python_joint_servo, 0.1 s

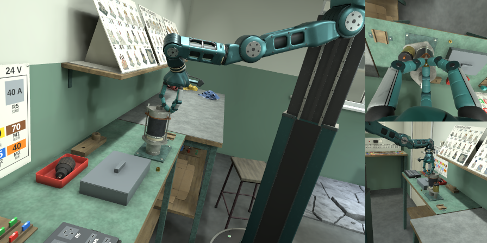R joints 50 59 31 -34 -111 -59, 382 -448 212, 1 -3 -100, 100 6 1, 7, tips 0 -11 151, 10 6 151, -10 6 151. Torso joints 812. Base. Camera 1142 63 462, -82 -48 -31, -55 82 18
arm.servo_j([0.868, 1.030, 0.533, -0.592, -1.934, -1.026])
arm.gripper.move(0.007)
arm.move_thumb(0.000, -0.011, 0.151)
arm.move_index(0.010, 0.006, 0.151)
arm.move_middle(-0.010, 0.006, 0.151)
torso.move(0.812)
base.move(0.000, 0.000, 0.000)

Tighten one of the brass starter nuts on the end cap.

arm.servo_j([0.866, 1.005, 0.599, -0.614, -1.944, -1.087])
arm.gripper.move(0.000)
arm.move_thumb(0.000, -0.012, 0.151)
arm.move_index(0.011, 0.006, 0.151)
arm.move_middle(-0.011, 0.006, 0.151)
